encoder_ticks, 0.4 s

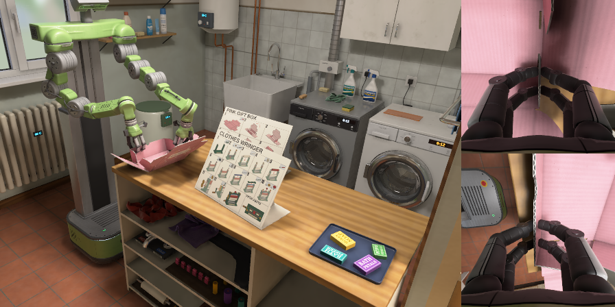R joints -19 -27 75 59 43 -120 62, 474 -57 901, 15 8 -99, 99 -4 15, 0, tips 19 -8 144, 18 6 144, -18 5 144, -18 -8 144. L joints -9 65 2 16 40 -117 -46, 643 106 909, -21 1 -98, 7 100 0, 0, tips 18 10 142, 18 -6 141, -18 -5 140, -18 10 142. Torso joints 745. Base. Camera 1943 -1141 1739, -56 71 -43, 78 63 4
1836,1737,2900,2723,2534,684,2752,0,19,-8,144,18,6,144,-18,5,144,-18,-8,144,1947,2789,2070,2231,2503,722,1524,0,18,10,142,18,-6,141,-18,-5,140,-18,10,142,745,0,0,2048

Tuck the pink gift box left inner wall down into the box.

1836,1741,2895,2719,2532,686,2748,0,19,3,139,17,-12,135,-19,-12,136,-18,18,128,1951,2779,2083,2232,2506,717,1522,0,18,4,140,18,4,136,-18,5,136,-18,-5,135,745,0,0,2048
